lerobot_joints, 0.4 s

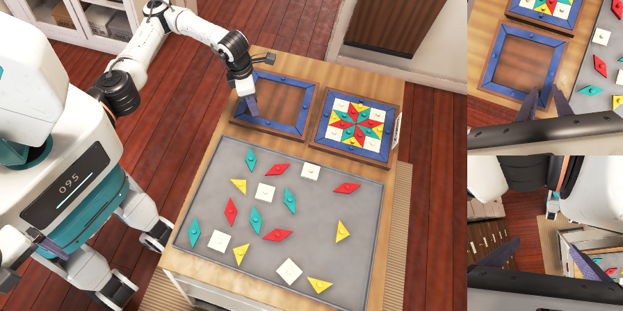R joints 123 50 -69 135 -41 104 -85, 213 -181 226, 0 0 -100, 0 100 0, 128. L joints 97 115 -82 127 -96 94 53, 278 529 86, 19 17 -97, 66 -75 0, 36. Torso joints 311. Base. Camera 599 -67 936, -28 42 -86, 83 56 1
{"right_j1.pos": 122.9, "right_j2.pos": 50.4, "right_j3.pos": -69.3, "right_j4.pos": 134.7, "right_j5.pos": -41.1, "right_j6.pos": 104.2, "right_j7.pos": -85.1, "right_grip.pos": 100, "left_j1.pos": 97.0, "left_j2.pos": 114.6, "left_j3.pos": -81.9, "left_j4.pos": 127.2, "left_j5.pos": -95.8, "left_j6.pos": 94.4, "left_j7.pos": 52.8, "left_grip.pos": 28, "t1.pos": 310.8, "forward.pos": 0.0, "left.pos": 0.0, "turn_left.pos": 0.0}

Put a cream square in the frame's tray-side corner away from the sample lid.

{"right_j1.pos": 122.9, "right_j2.pos": 50.4, "right_j3.pos": -69.3, "right_j4.pos": 134.6, "right_j5.pos": -41.1, "right_j6.pos": 104.2, "right_j7.pos": -85.1, "right_grip.pos": 100, "left_j1.pos": 94.4, "left_j2.pos": 99.0, "left_j3.pos": -80.5, "left_j4.pos": 128.4, "left_j5.pos": -95.2, "left_j6.pos": 94.1, "left_j7.pos": 61.2, "left_grip.pos": 28, "t1.pos": 311.0, "forward.pos": 0.0, "left.pos": 0.0, "turn_left.pos": 0.0}
